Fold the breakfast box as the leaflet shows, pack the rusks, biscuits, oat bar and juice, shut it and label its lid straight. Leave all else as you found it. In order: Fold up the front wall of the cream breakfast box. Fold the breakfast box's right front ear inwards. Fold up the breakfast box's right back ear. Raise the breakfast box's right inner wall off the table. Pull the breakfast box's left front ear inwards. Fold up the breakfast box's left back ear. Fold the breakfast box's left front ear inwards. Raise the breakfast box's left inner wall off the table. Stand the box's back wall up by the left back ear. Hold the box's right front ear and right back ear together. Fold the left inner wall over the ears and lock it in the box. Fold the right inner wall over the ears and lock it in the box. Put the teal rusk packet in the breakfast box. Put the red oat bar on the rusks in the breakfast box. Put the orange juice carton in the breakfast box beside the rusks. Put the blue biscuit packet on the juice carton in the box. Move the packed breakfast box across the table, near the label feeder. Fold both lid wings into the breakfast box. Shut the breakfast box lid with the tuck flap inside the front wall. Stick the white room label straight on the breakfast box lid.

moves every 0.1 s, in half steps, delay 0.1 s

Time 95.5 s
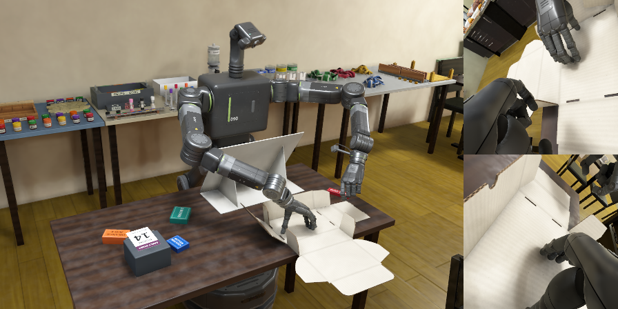C523 R567711587504600496592498539094t514492624i520600626m504601625r488602622l472601604e474637595 L618691611510599489554504584027t516482606i516424608m507456574r490460566l478461560e637614706

R531512523t501503501i500501500e537500507 L517504593509476485500e512496581
R526516520500502502500t501501501e533500508 L520506594509476485500e510516588
R518520516e527502510 L519500592509476485500e505512585
R509526512e519512510 L518506588509480487500
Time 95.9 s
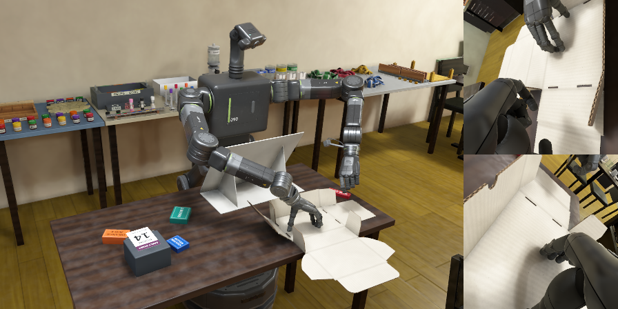C523 R574711591504600495593498538093t515492624i521600626m504601625r488602622l472601604e479636596 L622692629521598496540495591027t516482606i516424608m507456574r490460566l478461560e640612722

R501534510e515518509 L514502571507484488500
R498538507t501502501e510520508 L510500547504488493500
Re510518506
Rm501503501 L502502501502498500500
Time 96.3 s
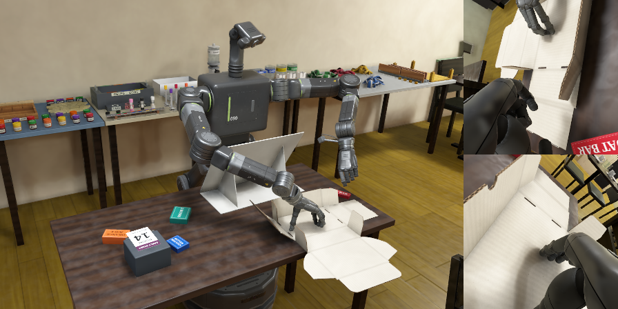C523 R576711592505600495593497537094t514489623i520598626m503598624r488602622l472601604e481637597 L625692645528596503529489595027t516482606i516424608m507456574r490460566l478461560e640614735

Ri501503499
hold
hold
Rt501507502i500502500m500503501
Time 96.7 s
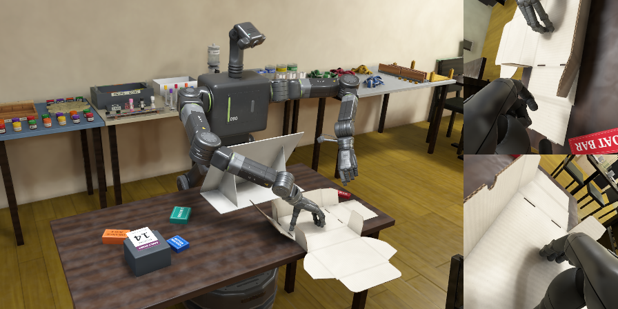C523 R576711592505600495593497537095t514488623i521598626m504598625r488602622l472601604e481637597 L625692645528596503528488595027t516482606i516424608m507456574r490460566l478461560e640614735

Rt501509503i500501500m500502501 L503502495
Rt501510503i501500500 L503504495
hold
Rt501508502
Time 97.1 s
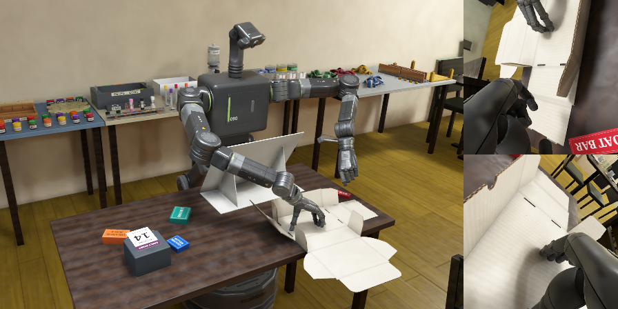C523 R576711592505600495593497537094t514489623i520598626m504598624r488602622l472601604e481637597 L626693645528596504528488595027t516482606i516424608m507456574r490460566l478461560e640614735

Rt501507502i500501500m500503501
Rt501506502i500502500
Rt501508502i500501500 L498502499
Rt501509503i501500500m501502501 L483504515
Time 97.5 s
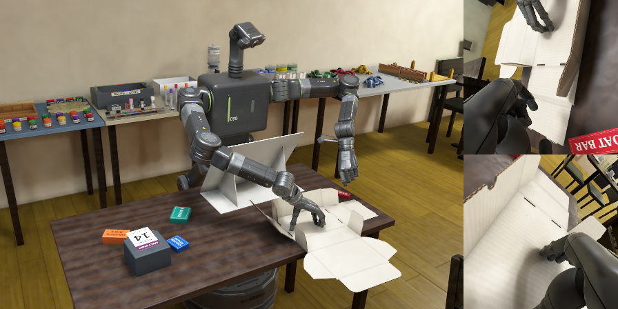C523 R576711592505600495593497537094t514489623i520598627m503598624r488602622l472601604e481637597 L626693645528596504528488595027t516482606i516424608m507456574r490460566l478461560e640614735

L465510534
Rt501507502i501501499 L452522547
Rt501506502i500502499m500503501 L450536546
L459556527
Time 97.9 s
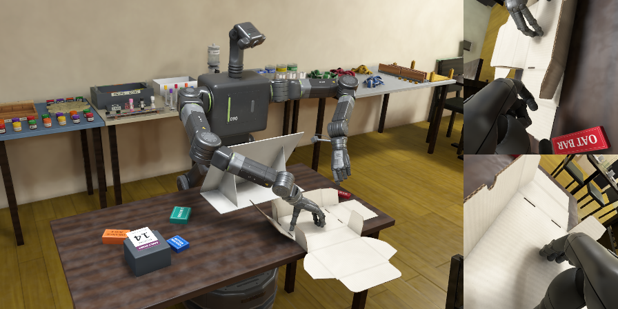C523 R576711592505600495593497537095t514489623i521599626m504598624r488602622l472601604e481637597 L618695652528596503528488595027t516482606i516424608m507456574r490460566l478461560e639616739

L478568502
Rt502505502 L498568476502502500500
Ri501502500 L514554459502504500500
L524530448500516502500
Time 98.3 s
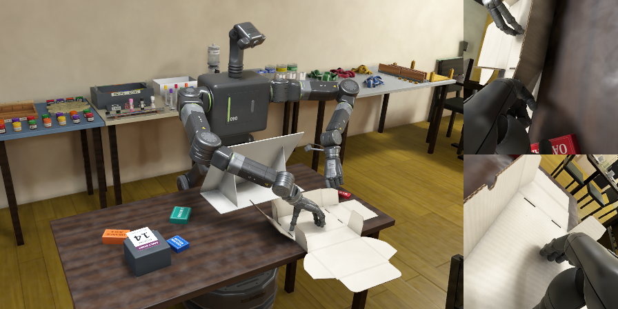C523 R576711592505600495593497537095t513489623i520599626m503598624r488602622l472601604e481637597 L615708653529596504528488595027t516482606i516424608m507456574r490460566l478461560e640621736

Rt501504502 L528514447501530504500
Rm500504501 L526502448501538506500i500499500e501482454
L520500448504538509500e499492457
L514498451505536511500e497504457
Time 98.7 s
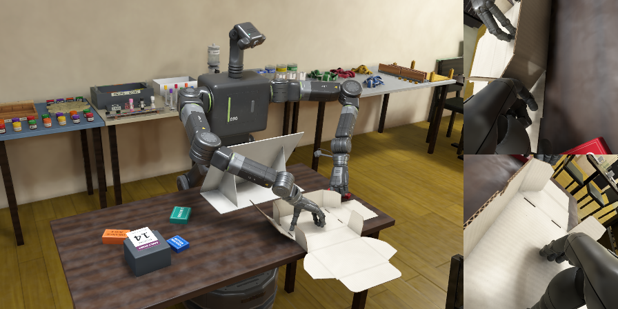C523 R576711592506600495593497537094t514489623i520599626m504598624r488602622l472601604e481637597 L619711643526597500546488588027t516482606i516424608m507456574r490460566l478461560e640619726

R493536504 L509498454505534511500e497512464
L503500472504522507500
L498500486
hold
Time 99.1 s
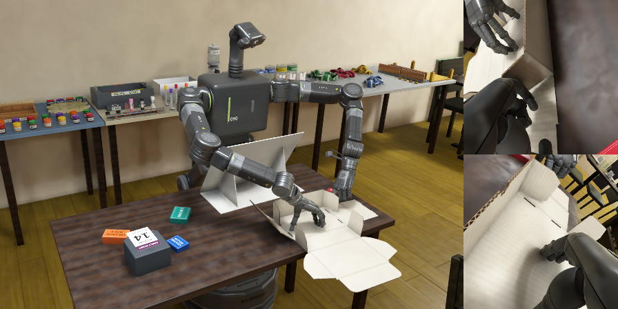C523 R576711592506600495593497537095t513489623i521599626m504598624r488602622l472601604e481637597 L621710636520598498563489577027t516482606i516424608m507456574r490460566l478461560e640621719

L501500498500500500500
L501500498
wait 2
Li499499499
hold
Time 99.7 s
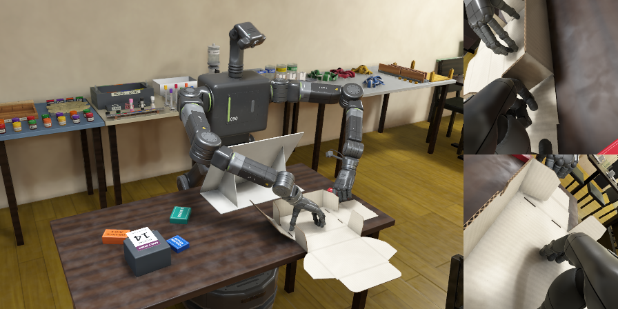C523 R576711592505600495593497537095t514488623i521599626m504598624r488602622l472601604e481637597 L621710636520598498563489577027t516482606i516424608m507456574r490460566l478461560e640621719

L499500496
hold
hold
hold
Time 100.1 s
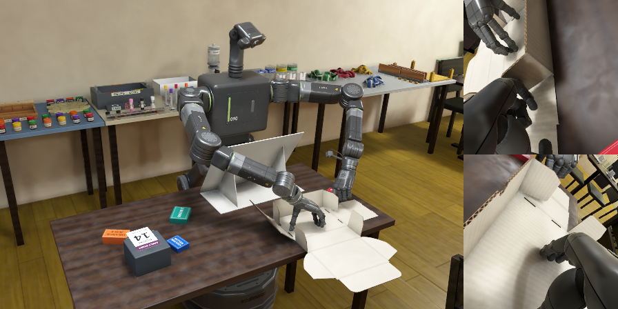C523 R576711592505600495593497537096t514488623i521599626m504598624r488602622l472601604e481637597 L621710636520598498563489577027t516482606i516424607m507456574r490460566l478461560e640621719

L496496483503512505500i499499500
L490494468508522508500i499499501
L475492457514530513500
L461494458516530514500
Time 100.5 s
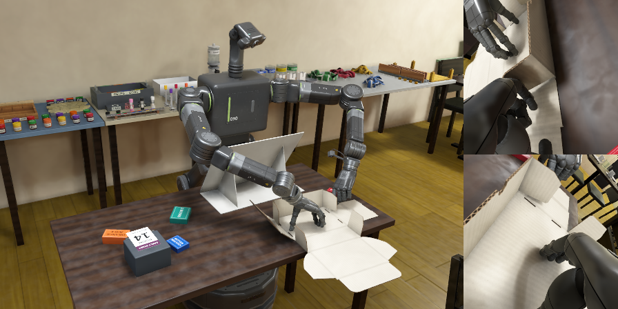C523 R576711592505600495593497537096t513488623i520599626m504598624r488602622l472601604e481637597 L620710634517598499568489572028t516482606i516423607m507456574r490460566l478461560e639622716

L445498469518526516500
L435504481518520516500
L436508500518512514500i500501500e487506458
L449510511515504511500
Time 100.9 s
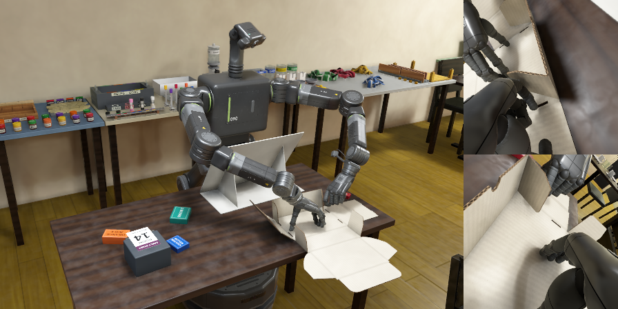C523 R576711592505600495593497537096t514488623i521599626m504598624r488602622l472601604e481637597 L609709628508599508581489558028t516482606i516423608m507456574r490460566l478461560e637626704

L470508512
L489504505i500500499
hold
L503498497
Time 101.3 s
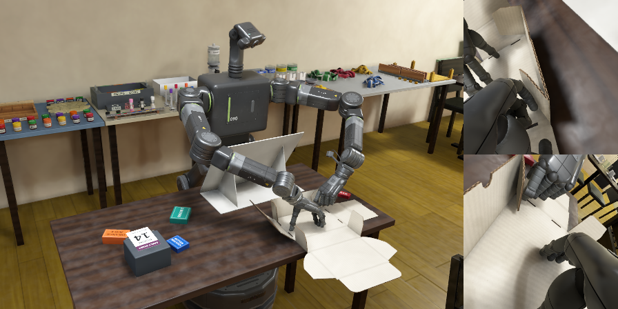C523 R576711592505600495593497537096t514488623i521599626m504598624r488602622l472601604e481637597 L602710630503599514583490555027t516482606i516425608m507456574r490460566l478461560e636626701

L521490493495498497500
L542480487490496492500i499499500
L560470493484492487500
L566464502482488486500
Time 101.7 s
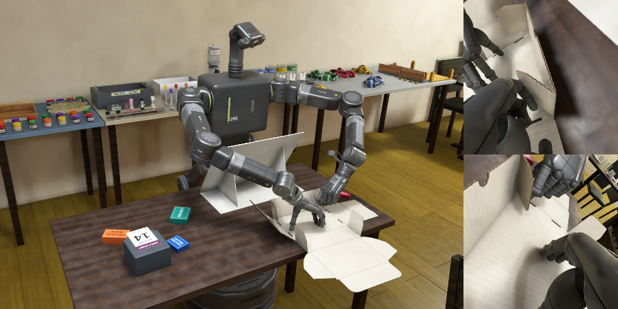C523 R576711592505600495593497537096t514488623i521599626m504598624r488602622l472601604e481637597 L606708629505599511582490557027t516482606i516424607m507456574r490460566l478461560e636625703

L572462517482482486500e517470566
L579464525484480487500i500500501e514472573
L590478522491488496500e508492558
L599494510495500505500e503516526
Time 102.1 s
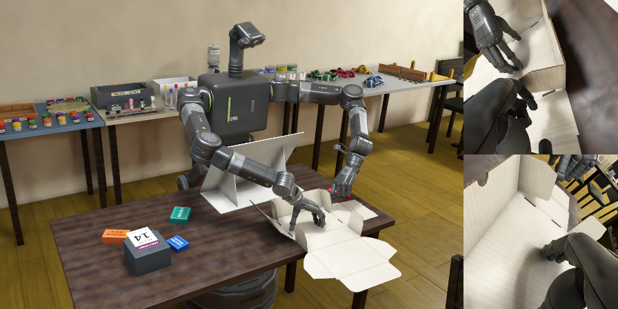C523 R576711592505600495593497537096t514488623i521599626m504598624r488602622l472601604e481637597 L620701631514599500574490566027t516482606i516423607m507456574r490460566l478461560e639620715

L595516490496512517500e497540478
L577532472496520526500
L561538466496520526500
L551534466496518524500
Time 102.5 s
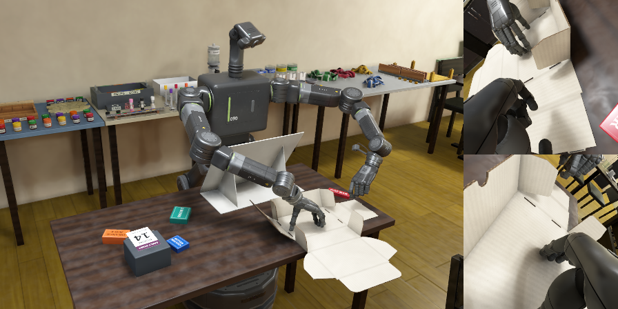C523 R576711592505600495593497537096t513488623i520599626m504598624r488602622l472601604e481637597 L637703631504600496578499563027t516482606i516424608m507456574r490460566l478461560e639626714

L537526476496512516500
L519514487498506509500
L507504496
hold
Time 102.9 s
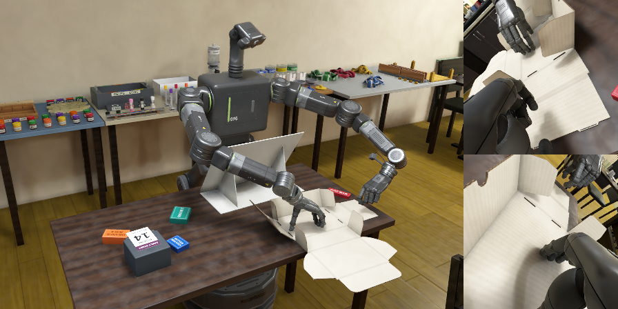C523 R576711592505600495593497537096t514488623i521599626m504598624r488602622l472601604e481637597 L644708626491599494583511555027t516482606i516424608m507456574r490460566l478461560e633636700

hold
hold
hold
L501514498
L501528498
